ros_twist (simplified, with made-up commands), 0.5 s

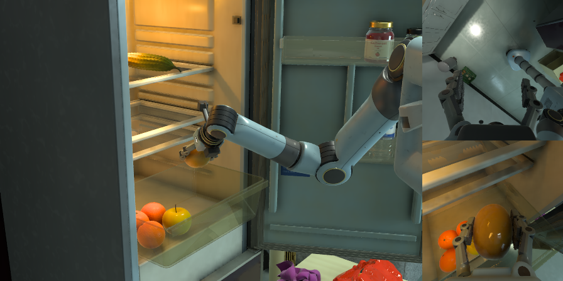R 490 -556 211, 23 -75 -62, -96 -29 0, 69. L 354 585 619, 0 0 -100, 0 -100 0, 104. Camera 595 880 700, -10 -95 -30, -99 10 0

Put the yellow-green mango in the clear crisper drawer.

right_twist: {linear: {x: 0.005, y: -0.074, z: -0.209}, angular: {x: 0.03, y: 0.01, z: -0.04}}
right_gripper: {position: 0.064}
left_twist: {linear: {x: 0.000, y: 0.000, z: 0.000}, angular: {x: 0.00, y: 0.00, z: 0.00}}
left_gripper: {position: 0.104}
